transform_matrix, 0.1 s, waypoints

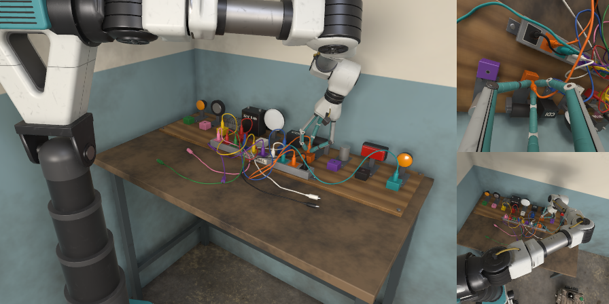R 462 -601 62, 20 26 -95, 59 74 33, 6, tips 0 -10 197, 8 6 198, -7 6 198. Base. Camera -655 -488 608, 88 13 -46, 14 -99 -1
matrix: -0.784 0.587 0.200 0.462 0.620 0.741 0.256 -0.601 0.002 0.325 -0.946 0.062; gripper: 0.006; thumb: 0.000 -0.010 0.197; index: 0.008 0.006 0.198; middle: -0.007 0.006 0.198
base: 0.000 0.000 0.000

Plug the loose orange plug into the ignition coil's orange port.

matrix: -0.784 0.588 0.196 0.461 0.620 0.742 0.256 -0.600 0.005 0.323 -0.947 0.056; gripper: 0.026; thumb: 0.000 0.012 0.189; index: -0.020 -0.012 0.183; middle: 0.021 -0.011 0.183
base: 0.000 0.001 0.000
